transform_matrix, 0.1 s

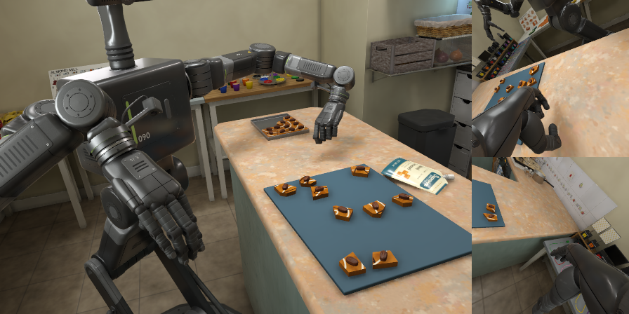R 400 -266 1133, 0 0 -100, 100 0 0, 96, tips 15 -12 123, 21 106 124, 4 106 125, -13 107 122, -28 104 102. L 299 508 962, -1 0 -100, 7 100 0, 18, tips 17 -24 106, 17 -70 108, 6 -44 74, -10 -40 66, -22 -39 59. Base. Camera 781 -538 1458, -58 69 -42, 79 60 -10
right matrix: 0.001 1.000 -0.001 0.400 1.000 -0.001 -0.001 -0.266 -0.001 -0.001 -1.000 1.133; gripper: 0.096; thumb: 0.015 -0.012 0.123; index: 0.021 0.106 0.124; middle: 0.004 0.106 0.125; ring: -0.013 0.107 0.122; little: -0.028 0.104 0.102
left matrix: -0.998 0.070 -0.007 0.299 0.070 0.998 0.001 0.508 0.007 0.001 -1.000 0.962; gripper: 0.018; thumb: 0.017 -0.024 0.106; index: 0.017 -0.070 0.108; middle: 0.006 -0.044 0.074; ring: -0.010 -0.040 0.066; little: -0.022 -0.039 0.059
base: 0.000 0.000 0.000

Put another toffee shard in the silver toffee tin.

right matrix: 0.001 1.000 0.000 0.401 1.000 -0.001 0.000 -0.266 0.000 0.000 -1.000 1.133
left matrix: -0.998 0.070 0.001 0.354 0.070 0.998 0.001 0.459 -0.001 0.001 -1.000 0.962; thumb: 0.017 -0.023 0.106; middle: 0.006 -0.044 0.073; ring: -0.010 -0.040 0.065; little: -0.021 -0.039 0.059
